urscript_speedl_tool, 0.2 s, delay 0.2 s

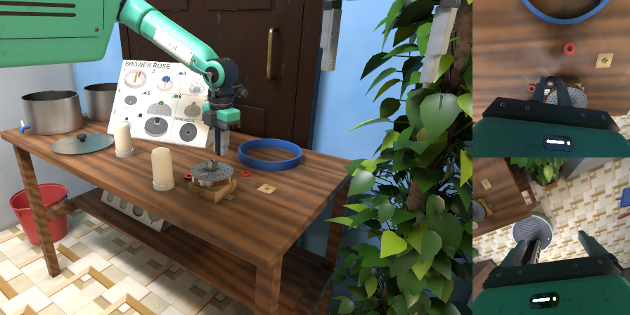R 165 48 394, 1 100 0, 70 -1 -71, 110. L -39 331 827, -1 100 0, 64 1 -77, 23. Camera 1167, 1 39 92, 100 -1 0

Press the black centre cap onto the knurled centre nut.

speedl(in_tool([0.001, 0.001, 0.001, 0.00, 0.00, 0.00]), a=5) # right
rq_move(0) # right
speedl(in_tool([-0.111, 0.090, -0.043, 0.00, 0.00, 0.00]), a=5) # left
rq_move(255) # left
